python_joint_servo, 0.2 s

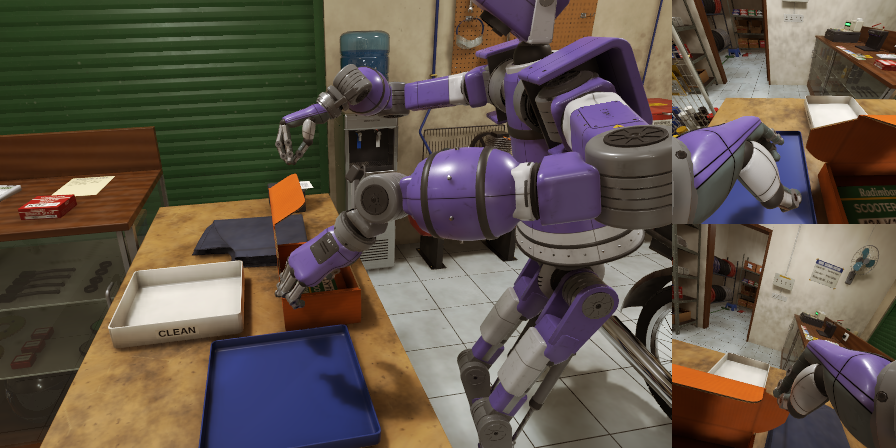R joints 91 36 -69 112 40 -73 76, 552 -21 1128, 21 31 -93, 97 3 23, 0, tips 12 42 122, 22 47 125, 4 51 125, -12 51 122. L joints 79 84 -76 111 69 -41 75, 477 324 1010, 10 -54 -84, -88 -44 18, 63, tips 15 -13 124, 21 -104 125, 4 -79 125, -13 -80 122. Torso joints 497. Camera 395 989 1402, 5 -92 -40, -100 -5 -3
right.servo_j([1.591, 0.630, -1.197, 1.957, 0.700, -1.272, 1.319])
right.gripper.move(0.000)
right.move_thumb(0.012, 0.042, 0.122)
right.move_index(0.022, 0.047, 0.125)
right.move_middle(0.004, 0.051, 0.125)
right.move_ring(-0.012, 0.051, 0.122)
left.servo_j([1.379, 1.460, -1.323, 1.944, 1.211, -0.717, 1.311])
left.gripper.move(0.063)
left.move_thumb(0.015, -0.013, 0.124)
left.move_index(0.021, -0.104, 0.125)
left.move_middle(0.004, -0.079, 0.125)
left.move_ring(-0.013, -0.080, 0.122)
torso.move(0.497)

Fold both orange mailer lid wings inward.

right.servo_j([1.559, 0.680, -1.148, 1.873, 0.837, -1.195, 1.272])
right.move_thumb(0.012, 0.043, 0.121)
right.move_index(0.022, 0.048, 0.124)
right.move_middle(0.004, 0.049, 0.125)
left.servo_j([1.383, 1.447, -1.314, 1.908, 1.256, -0.707, 1.293])
left.gripper.move(0.058)
left.move_thumb(0.015, -0.016, 0.124)
left.move_index(0.021, -0.103, 0.125)
left.move_middle(0.004, -0.074, 0.125)
left.move_ring(-0.013, -0.075, 0.122)
